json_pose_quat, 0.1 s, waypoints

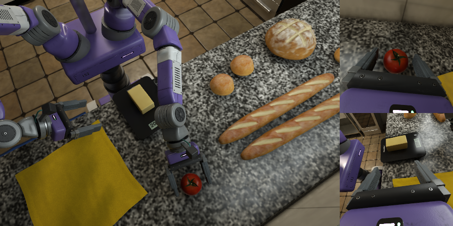R 458 -151 112, -7 82 -57, 100 9 0, 94. L 797 20 39, 82 -16 -55, -19 -98 0, 94. Camera 841 -53 724, -38 18 -91, 51 86 -4
{"right": {"position": [0.458, -0.151, 0.112], "rotation": [0.340, -0.598, -0.655, -0.312], "gripper": 0.094}, "left": {"position": [0.797, 0.020, 0.039], "rotation": [0.047, 0.877, -0.086, 0.470], "gripper": 0.094}}

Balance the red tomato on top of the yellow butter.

{"right": {"position": [0.457, -0.151, 0.111], "rotation": [0.339, -0.601, -0.653, -0.312]}, "left": {"position": [0.801, 0.020, 0.034], "rotation": [0.047, 0.878, -0.085, 0.468], "gripper": 0.086}}
